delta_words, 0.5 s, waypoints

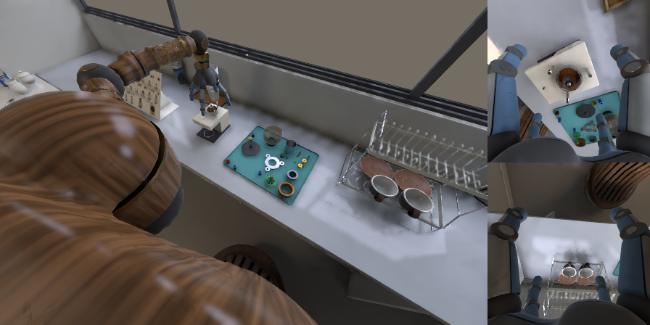R 574 349 -72, 0 100 0, -30 0 95, 195, tips 0 -110 179, 109 0 179, 0 109 179, -109 0 179. L -191 555 814, 0 100 0, 21 0 98, 195, tips 0 110 179, 110 0 179, 0 -109 179, -111 0 179. Base. Camera 1652, 0 82 57, 100 0 0

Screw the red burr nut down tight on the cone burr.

R right 0m500500500r500500500 L right 2 up 13 near 7 ccw 2 close 20t500487500i486500500m500512500r515500500 B500500500
